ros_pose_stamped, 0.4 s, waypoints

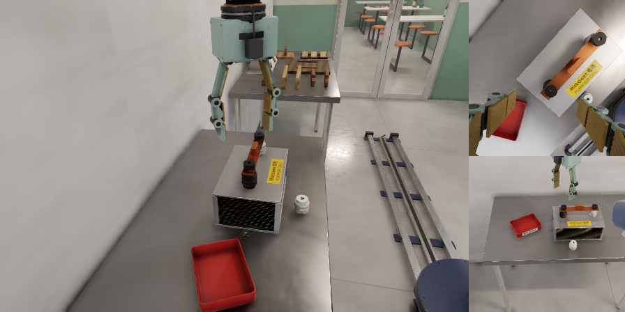R 905 263 292, 0 0 -100, -82 -57 0, 108. Camera 771 916 599, 21 -84 -51, -97 -22 -3
pose: {position: {x: 0.9046, y: 0.2630, z: 0.2919}, orientation: {x: 0.886, y: -0.464, z: -0.002, w: 0.001}}
gripper: {position: 0.1082}

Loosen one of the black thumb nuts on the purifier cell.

pose: {position: {x: 0.8991, y: 0.2574, z: 0.2483}, orientation: {x: 0.680, y: -0.733, z: 0.002, w: 0.002}}
gripper: {position: 0.0484}
